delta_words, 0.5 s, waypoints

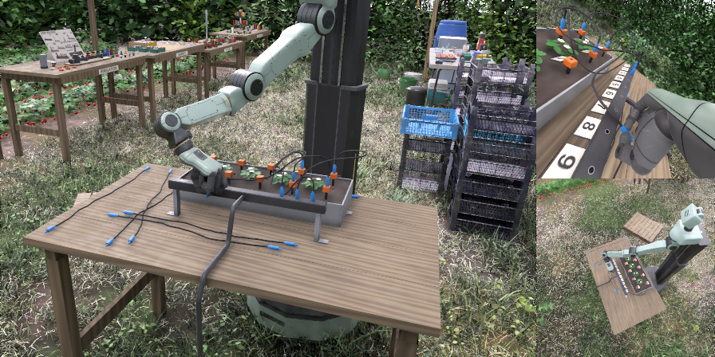R -167 629 1379, 6 100 -1, 93 -6 -37, 0, tips 23 42 128, 25 66 130, 8 54 76, -13 51 67. Base. Camera 1507, 1 38 93, 100 -3 0

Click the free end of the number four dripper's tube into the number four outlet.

R right 5 up 49 near 5 tipaway 5 cw 8 tipright 4 open 1t503523487i505478484m500500499r500500500 B500500500
